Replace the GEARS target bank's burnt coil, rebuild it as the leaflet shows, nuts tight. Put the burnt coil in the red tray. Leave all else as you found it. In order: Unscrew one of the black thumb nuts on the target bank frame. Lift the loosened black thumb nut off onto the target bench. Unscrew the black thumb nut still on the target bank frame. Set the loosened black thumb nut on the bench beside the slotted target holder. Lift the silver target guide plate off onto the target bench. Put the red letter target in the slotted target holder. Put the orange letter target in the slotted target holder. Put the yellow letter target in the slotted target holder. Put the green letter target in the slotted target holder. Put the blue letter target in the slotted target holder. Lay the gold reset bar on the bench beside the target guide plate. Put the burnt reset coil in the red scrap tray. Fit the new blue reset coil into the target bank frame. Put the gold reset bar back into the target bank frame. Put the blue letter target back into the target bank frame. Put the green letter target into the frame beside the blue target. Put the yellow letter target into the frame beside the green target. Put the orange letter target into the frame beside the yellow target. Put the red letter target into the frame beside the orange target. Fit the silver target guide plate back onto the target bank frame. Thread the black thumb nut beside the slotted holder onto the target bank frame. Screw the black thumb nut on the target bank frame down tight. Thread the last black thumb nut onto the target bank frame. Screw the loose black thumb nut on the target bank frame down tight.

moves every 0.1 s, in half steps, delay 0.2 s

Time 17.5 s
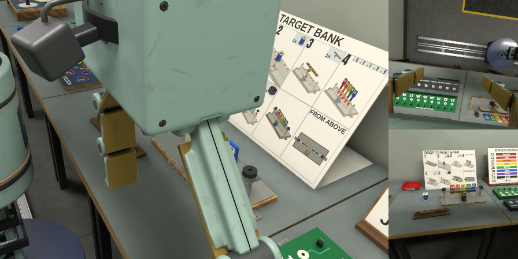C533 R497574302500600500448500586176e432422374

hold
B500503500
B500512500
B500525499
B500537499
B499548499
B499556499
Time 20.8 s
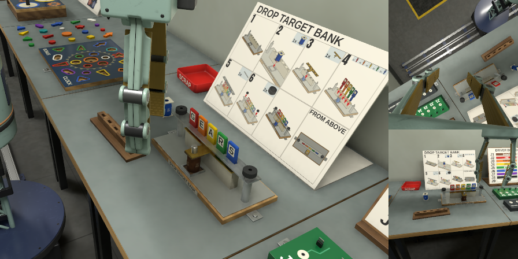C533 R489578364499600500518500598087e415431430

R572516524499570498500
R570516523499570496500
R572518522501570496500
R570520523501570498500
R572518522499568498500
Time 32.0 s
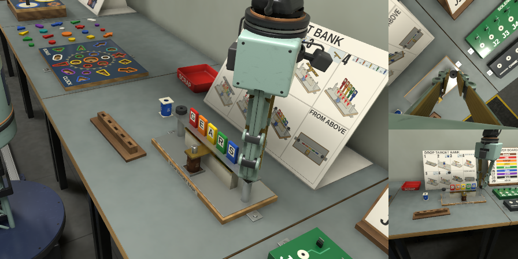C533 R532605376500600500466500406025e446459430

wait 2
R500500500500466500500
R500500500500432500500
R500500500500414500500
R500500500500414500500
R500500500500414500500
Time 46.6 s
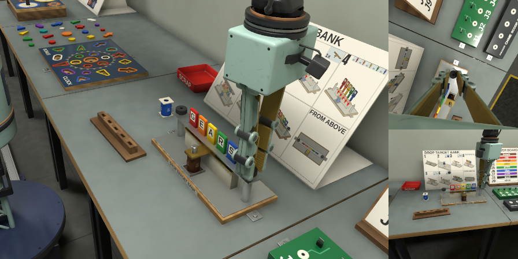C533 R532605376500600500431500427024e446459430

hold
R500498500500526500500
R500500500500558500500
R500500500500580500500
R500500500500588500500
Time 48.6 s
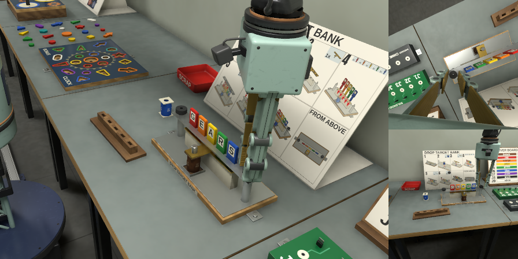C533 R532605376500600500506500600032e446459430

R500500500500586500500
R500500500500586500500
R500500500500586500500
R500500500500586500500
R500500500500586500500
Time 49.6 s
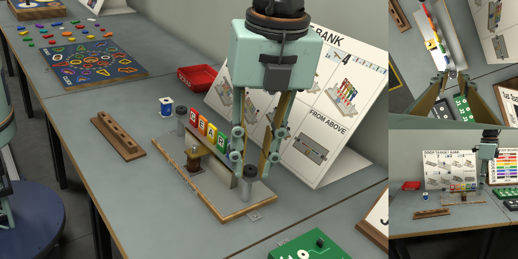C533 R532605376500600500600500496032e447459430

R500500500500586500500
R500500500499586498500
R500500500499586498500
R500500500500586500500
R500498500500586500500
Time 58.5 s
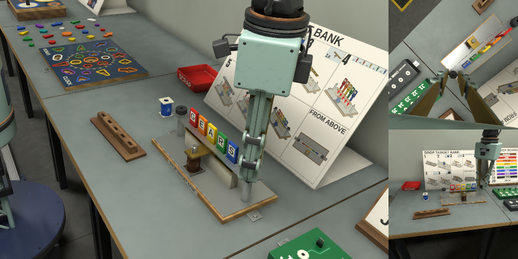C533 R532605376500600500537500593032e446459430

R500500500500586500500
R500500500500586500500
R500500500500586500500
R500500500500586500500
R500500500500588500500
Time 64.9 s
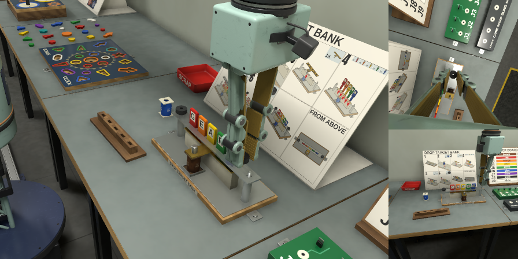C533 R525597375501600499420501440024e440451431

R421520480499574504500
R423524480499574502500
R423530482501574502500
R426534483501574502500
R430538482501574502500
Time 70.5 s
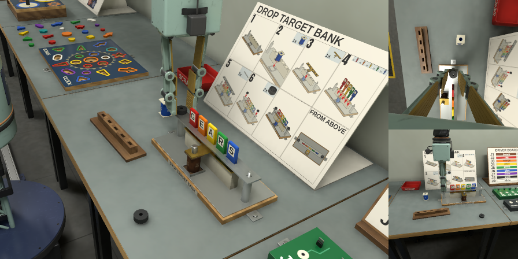C533 R499605429500600500591500541034e431429459

R500500500500500500500
hold
hold
hold
R500500500500494500500
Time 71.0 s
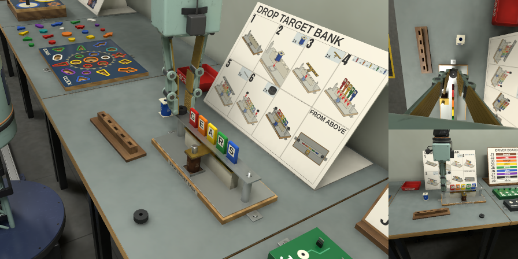C533 R499605429500600500591500541024e431429459

R500500500500466500500
R500500500500434500500
R500500500500418500500
R500500500500414500500
R500500500500416500500
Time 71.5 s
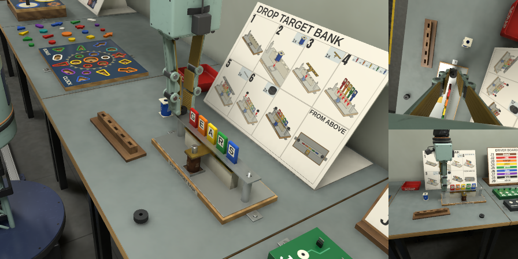C533 R499605429500600500575500567024e430429459

R500500500500416500500
R500500500500414500500
R500500500500414500500
R500500500500414500500
R500500500500414500500
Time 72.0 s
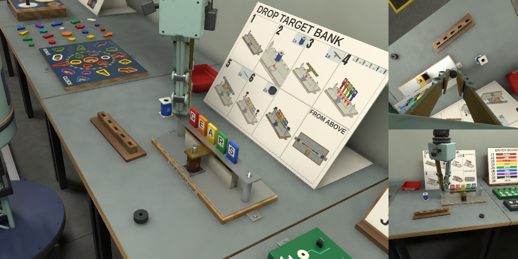C533 R499605429500600500508500600024e430429459

R500500500500416500500
R500500500500416500500
R500500500500416500500
R500500500500414500500
R500500500500414500500
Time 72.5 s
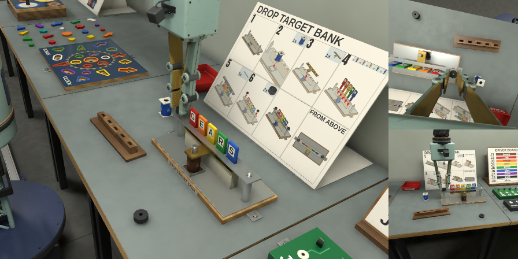C533 R499605429500600500437500578024e430429459

R500500500500414500500
R500500500500414500500
R500500500500414500500
R500500500500416500500
R500502500500416500500
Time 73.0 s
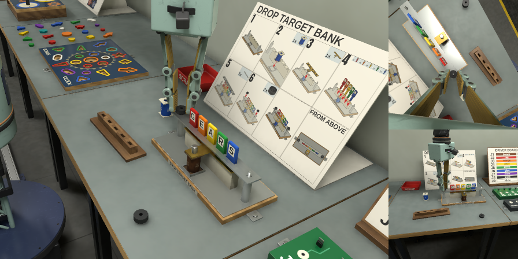C533 R499605429500600500401500511024e430429459

R500502500500414500500
R500502500500414500500
R500502500500414500500
R502502499500420500500
R502502499500450500500
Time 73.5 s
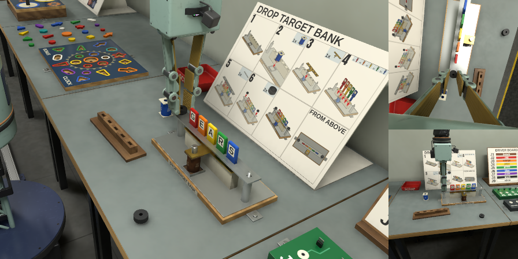C533 R499605429500600500420500439024e430429459

R502502499500480500500
hold
hold
R500502500500502500510
R500502500500502500507
hold
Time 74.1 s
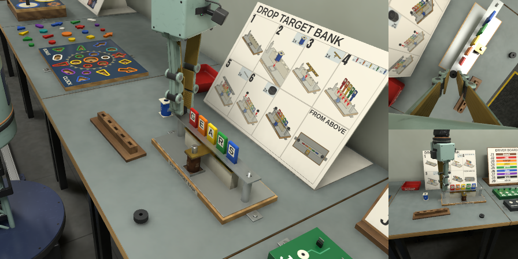C533 R499605429500600500443500418024e430429459

hold
R500500500500506500500
R500498500500534500500
R500500500500566500500
R500500500500584500500
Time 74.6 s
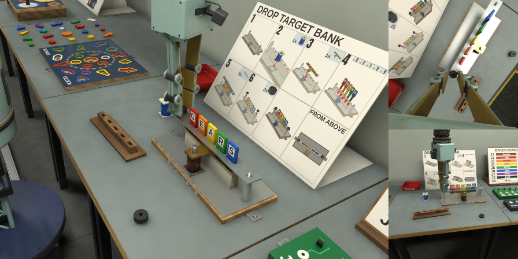C533 R499605429500600500440500420031e431429459

R500500500500588500500
R500500500500588500500
R500500500500586500500
R500500500500586500500
R500500500500586500500
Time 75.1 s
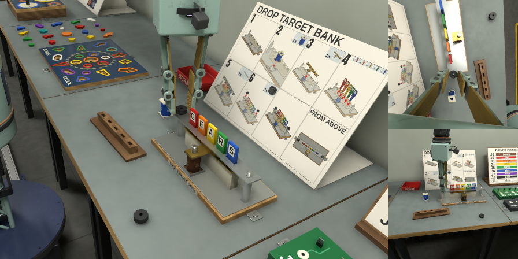C533 R499605429500600500402500483031e430429459

R500500500500586500500
R500500500500586500500
R500500500500586500500
R500500500500586500500
R502500499500586500500
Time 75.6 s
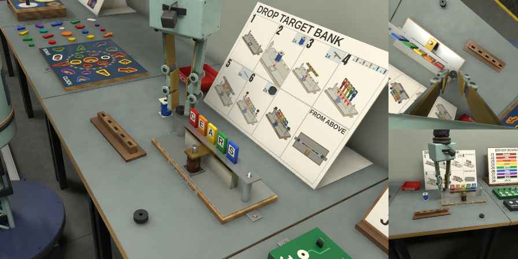C533 R499605429500600500418500557031e430429459

R500500500500586500500
R501500502500586500500
R501500502501586502500
R500500500501586502500
R499500498500586500500
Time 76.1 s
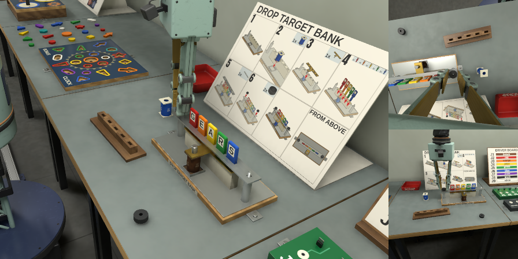C533 R499605429500600500481500598031e430429459

R500500500500586500500
R500500500500586500500
R500500500500586500500
R500500500500586500500
R500500500500586500500
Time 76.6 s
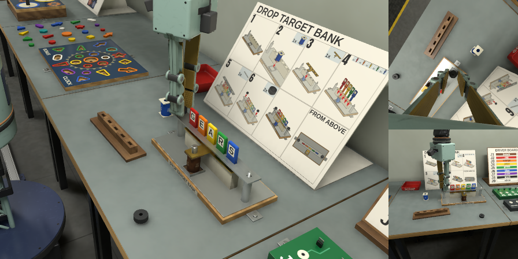C533 R499605429500600500555500584031e431429459

R500500500500586500500
R500500500500586500500
R500500500500586500500
R500500500500586500500
R500500500500586500500
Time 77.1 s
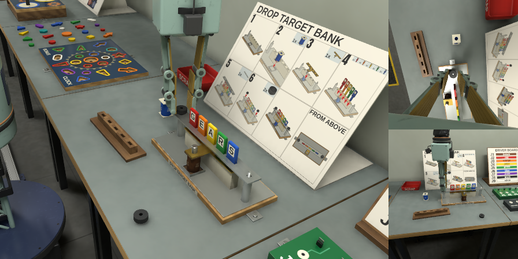C533 R499605429500600500598500521031e431429459

R500500500500586500500
R500500500500586500500
R500500500500586500500
R500500500500586500500
R500502500500586500500
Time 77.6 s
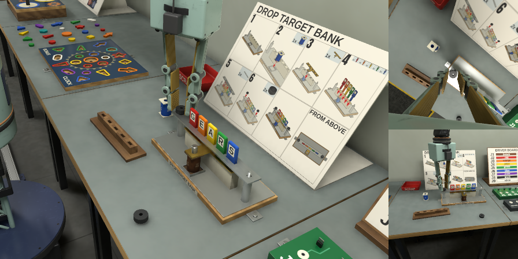C533 R499605429500600500585500447031e431429459

R500500500500586500500
R500498500500586500500
R500500500500586500500
R500500500500586500500
R500500500500576500500
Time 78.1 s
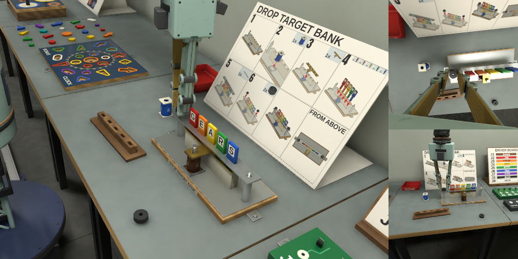C533 R499605429500600500523500403031e431429459

R500500500500546500500
hold
hold
R500500500500498500468
hold
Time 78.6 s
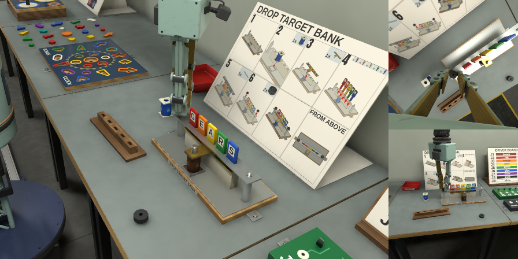C533 R499605429500600500480500402031e431429459

hold
hold
hold
hold
R500500500500466500500
R500500500500430500500
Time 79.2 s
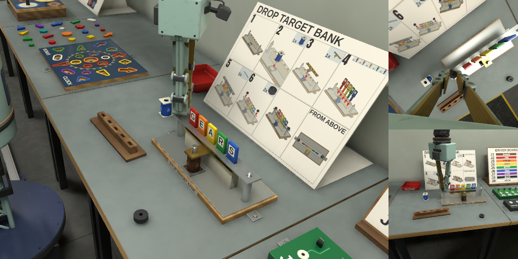C533 R499605429500600500480500402024e431429459

R500500500500414500500
R500500500500414500500
R500500500500414500500
R500500500500414500500
R500500500500414500500
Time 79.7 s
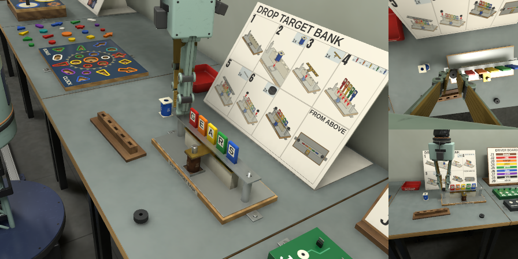C533 R499605429500600500534500406024e431429459

R500500500500414500500
R500500500500414500500
R500500500500414500500
R500500500500414500500
R500500500500414500500
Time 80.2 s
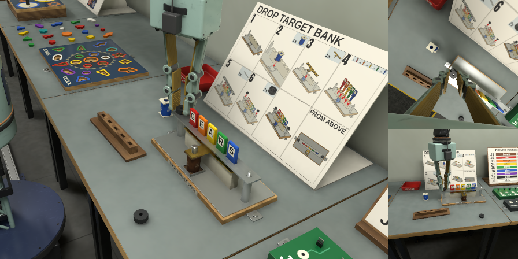C533 R499605429500600500590500457024e431429459

R500500500500414500500
R500500500500414500500
R500500500500414500500
R500500500500414500500
R502500499500414500500
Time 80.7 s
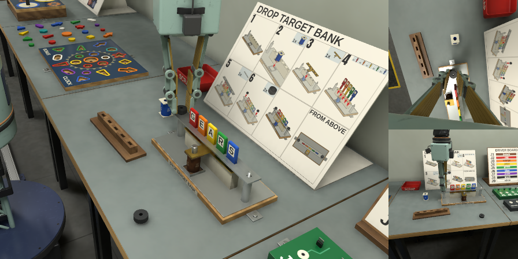C533 R499605429500600500595500532024e431429459

R502500499500414500500
R502500499500412500500
R502500499500414500500
R502500499500414500500
R502500499502414499500
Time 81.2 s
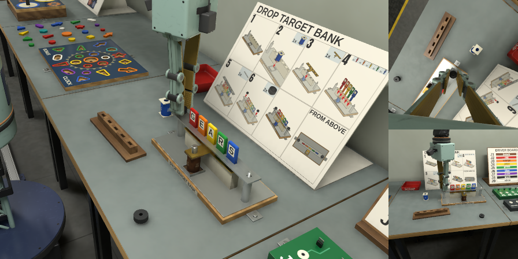C533 R499605429500600500545500589024e430429459

R502500499502412499500
R502500499500414500500
R502500499500414500500
R502500499500414500500
R502500499500414500500
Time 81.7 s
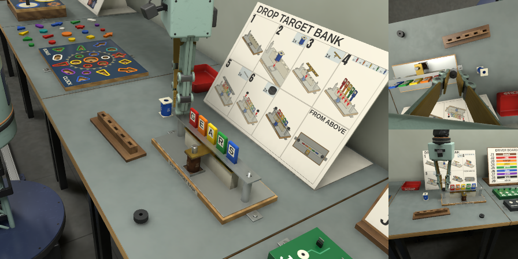C533 R499605429500600500470500595024e430429459

R502500499500414500500
R502500501500414500500
R501500502500414500500
R501502502500414500500
R500502500500414500500
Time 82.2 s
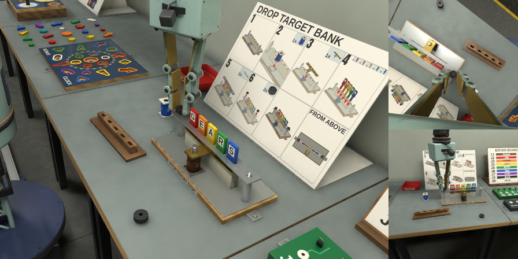C533 R499605429500600500412500547024e430429459

R500502500500412500500
R501502502500414500500
R501502502500414500500
R501502502500414500500
R500502500500414500500
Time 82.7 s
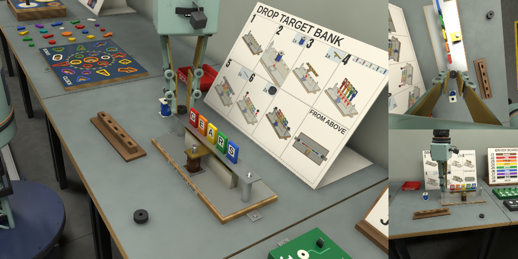C533 R499605429500600500404500472024e430429459

R500502500500424500500
R500502500500454500500
hold
hold
R501502502500500500510
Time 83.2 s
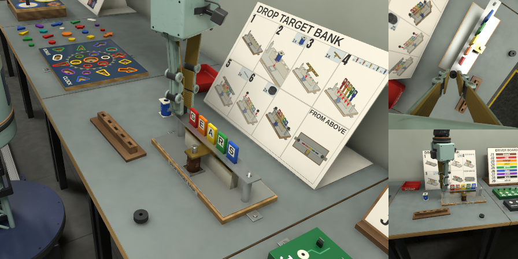C533 R499605429500600500442500419024e430429459

R501502502500500500508
hold
hold
R499500498500502500500
R500500500500526500500
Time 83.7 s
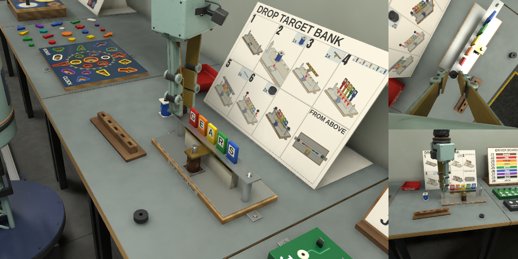C533 R499605429500600500443500418032e430429459

R500500500500558500500
R500498500500580500500
R500500500500586500500
R500500500500588500500
R500500500500586500500
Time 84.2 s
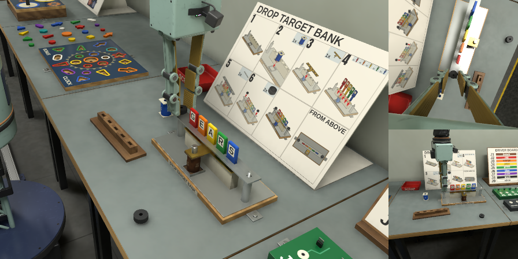C533 R499605429500600500418500442032e430429459

R500500500500586500500
R500500500500586500500
R500500500500586500500
R500500500500586500500
R500500500500586500500
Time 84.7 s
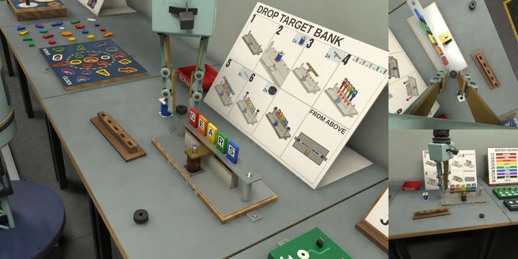C533 R499605429500600500401500516032e430429459

R500500500500586500500
R500500500500586500500
R500500500500586500500
R500500500500586500500
R500500500500586500500
